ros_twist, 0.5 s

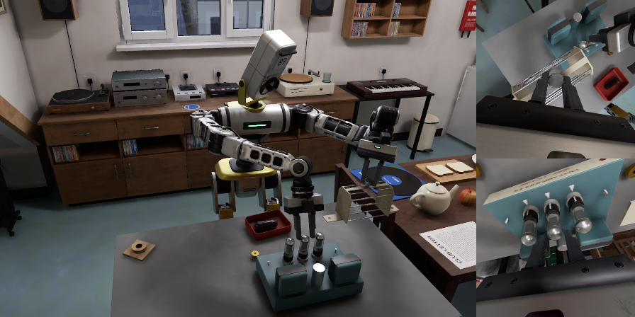R 630 19 153, 42 0 -91, 0 100 0, 32. L 580 234 289, 37 -33 -87, -68 -74 0, 25. Base. Camera 1403 -371 856, -86 20 -47, 21 98 1

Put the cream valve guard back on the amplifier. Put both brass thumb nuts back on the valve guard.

right_twist: {linear: {x: -0.051, y: -0.059, z: 0.065}, angular: {x: 0.13, y: 0.38, z: -0.99}}
right_gripper: {position: 0.032}
left_twist: {linear: {x: 0.000, y: 0.000, z: 0.000}, angular: {x: 0.00, y: 0.00, z: 0.00}}
left_gripper: {position: 0.000}
cmd_vel: {linear: {x: 0.000, y: 0.000}, angular: {z: 0.000}}
